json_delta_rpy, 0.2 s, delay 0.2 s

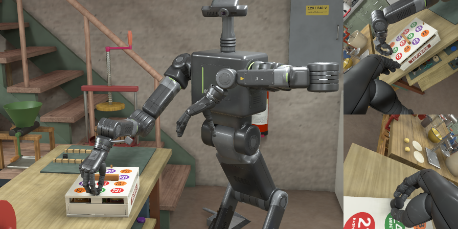R 629 -77 103, 0 0 -100, 97 23 0, 19, tips 15 28 125, 24 62 126, 6 62 126, -10 41 58, -22 41 53. L 347 149 291, 0 0 -100, -57 82 0, 96, tips 15 12 123, 21 -106 124, 4 -106 125, -13 -107 122, -28 -104 102. Base. Camera 1541 1223 740, -69 -69 -23, -71 71 -2

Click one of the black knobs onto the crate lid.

{"right": {"position": {"x": -3.0, "y": -9.1, "z": 17.4}, "rotation": {"roll": -0.2, "pitch": 0.2, "yaw": -0.2}, "grip": 0.28, "thumb": {"thumb_x": 0.0, "thumb_y": -4.2, "thumb_z": 0.0}, "index": {"index_x": 0.0, "index_y": 4.7, "index_z": 0.0}, "middle": {"middle_x": 0.0, "middle_y": 5.0, "middle_z": 0.0}, "ring": {"ring_x": 0.1, "ring_y": -0.1, "ring_z": 1.6}, "little": {"little_x": -0.5, "little_y": -0.4, "little_z": 1.4}}}
